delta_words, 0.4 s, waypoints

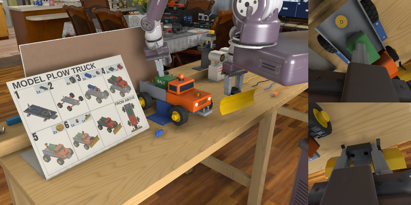R 310 417 1054, 0 100 1, 85 0 53, 48. L 24 362 1128, 18 97 17, 98 -18 -3, 0. Base. Camera 1329, -1 40 91, 100 2 0

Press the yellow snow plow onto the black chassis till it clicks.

R left 52 down 8 near 54 tipnear 1 ccw 11 close 10 L down 8 tipaway 0 B500500500
